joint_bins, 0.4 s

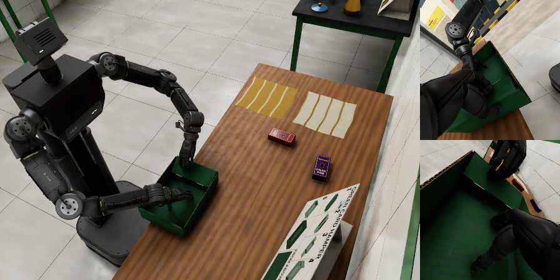R joints 46 18 -65 73 67 -53 -34, 522 11 815, 1 -1 -100, 28 96 -1, 81, tips 13 -10 103, 18 90 104, 4 90 106, -10 90 102, -24 88 85. L joints 27 45 -39 99 82 -65 -52, 462 166 874, 2 -7 -100, -20 98 -7, 33, tips 13 -17 104, 18 -65 105, 3 -61 105, -10 -58 102, -23 -61 92. Torso joints 781. Base. Camera 1102 -529 2075, -38 54 -75, 85 52 -7

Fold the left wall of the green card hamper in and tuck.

128 128 128 128 128 128 128 255 128 128 128 128 128 128 127 127 128 128 128 128 128 128 128 128 128 128 128 128 128 128 107 128 128 128 128 127 129 128 128 128 128 128 128 128 128 128 128 128 128 128
